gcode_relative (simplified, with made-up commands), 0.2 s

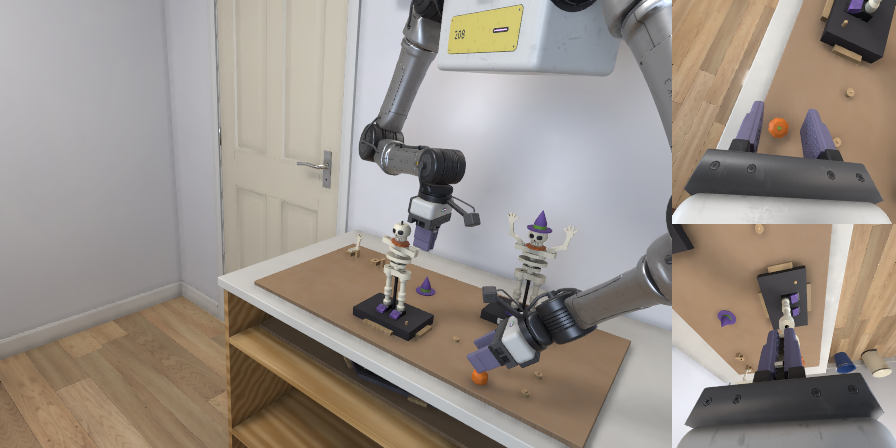R 128 -43 1028, 6 -9 -99, 86 51 0, 6. L 98 160 873, 47 -53 -70, -74 -67 0, 47. Base. Camera 623 754 1366, -32 -89 -32, -94 32 5

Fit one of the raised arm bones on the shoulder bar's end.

T1 G91 G1 X0.1 Y0.2 Z-0.6 A0.0 B0.0 C0.0 S0.3
